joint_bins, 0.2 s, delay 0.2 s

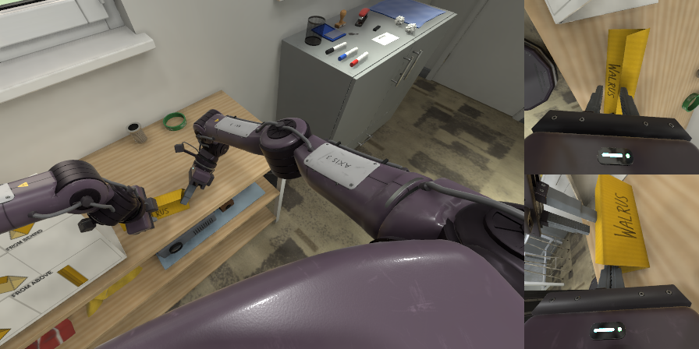R joints 69 -6 -105 21 -64 58 47, 507 84 28, -40 71 -58, 82 0 -57, 1. L joints 93 45 -117 113 -56 -26 63, 479 177 64, 34 0 -94, 94 1 34, 31. Torso joints 711. Base. Camera 121 -25 650, 51 -21 -83, -38 -93 0

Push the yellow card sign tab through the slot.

128 128 128 128 128 128 128 0 126 127 128 126 130 128 127 71 128 128 128 128
